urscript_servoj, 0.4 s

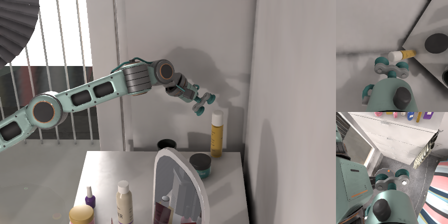R joints 144 40 93 110 63 -51 113, 377 -78 239, 9 56 -82, 99 -17 -1, 40. L joints 144 48 -14 24 40 -42 50, 454 911 194, 37 63 -68, -33 -59 -73, 40. Torso joints 827. Camera 1395 -118 1091, -61 57 -55, 69 73 -1
servoj([2.5141, 0.6941, 1.6302, 1.9190, 1.0918, -0.8950, 1.9684]) # right
rq_move(0) # right
servoj([2.5209, 0.8410, -0.2436, 0.4159, 0.7068, -0.7318, 0.8770]) # left
rq_move(0) # left
set_torso([0.827])

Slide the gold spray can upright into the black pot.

servoj([2.5139, 0.6926, 1.6299, 1.9179, 1.0917, -0.8947, 1.9684]) # right
servoj([2.4930, 0.8483, -0.2494, 0.3911, 0.6803, -0.7514, 0.8937]) # left
